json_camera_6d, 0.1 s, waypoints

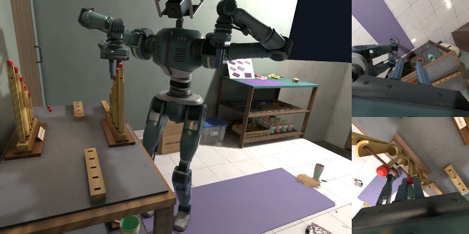R -265 -178 989, -8 94 33, -99 -11 7, 15. L 172 -210 908, -8 94 34, -40 28 -87, 31. Base. Camera 456, 8 -94 -33
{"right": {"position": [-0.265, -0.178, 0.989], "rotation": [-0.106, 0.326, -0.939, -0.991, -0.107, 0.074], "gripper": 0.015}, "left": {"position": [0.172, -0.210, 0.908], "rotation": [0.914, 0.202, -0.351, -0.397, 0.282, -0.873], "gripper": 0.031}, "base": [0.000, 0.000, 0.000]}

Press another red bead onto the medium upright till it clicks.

{"right": {"position": [-0.266, -0.174, 0.990], "rotation": [-0.106, 0.337, -0.935, -0.991, -0.112, 0.072], "gripper": 0.000}, "left": {"position": [0.172, -0.209, 0.908], "rotation": [0.911, 0.198, -0.362, -0.406, 0.276, -0.871], "gripper": 0.031}, "base": [0.000, 0.000, 0.000]}
